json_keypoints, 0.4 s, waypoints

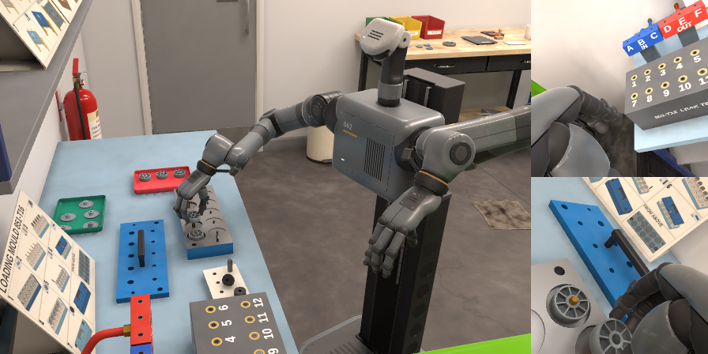R 521 -306 80, 3 -3 -100, 100 9 3, 36, tips 16 19 123, 26 73 125, 6 71 125, -14 42 56. L 424 404 330, -1 0 -100, -100 -7 1, 96, tips 17 13 122, 29 -106 123, 6 -107 125, -18 -107 121. Base. Camera 1100 965 928, -49 -74 -46, -83 55 1
{"right": {"points": [517.2, -302.3, 199.6, 493.0, -308.7, 78.9, 548.9, -303.5, 80.5], "thumb": [16.2, 19.1, 123.5], "index": [25.9, 72.7, 124.8], "middle": [5.6, 70.9, 125.0], "ring": [-13.5, 42.5, 56.5]}, "left": {"points": [425.1, 404.2, 450.0, 366.5, 399.9, 330.4, 482.2, 408.4, 329.7], "thumb": [16.9, 12.7, 122.0], "index": [29.1, -106.0, 123.5], "middle": [5.6, -106.9, 124.6], "ring": [-18.0, -107.0, 121.0]}, "base": [0.0, 0.0, 0.000]}

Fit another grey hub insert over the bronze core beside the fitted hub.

{"right": {"points": [516.6, -302.0, 190.1, 500.2, -308.3, 69.6, 541.4, -304.5, 70.9], "thumb": [17.1, 30.0, 121.7], "index": [25.5, 67.2, 123.8], "middle": [5.6, 66.6, 123.2], "ring": [-13.4, 42.5, 56.4]}, "left": {"points": [425.0, 404.4, 450.2, 366.4, 400.1, 330.5, 482.1, 408.6, 329.8]}, "base": [-0.1, 0.0, 0.000]}
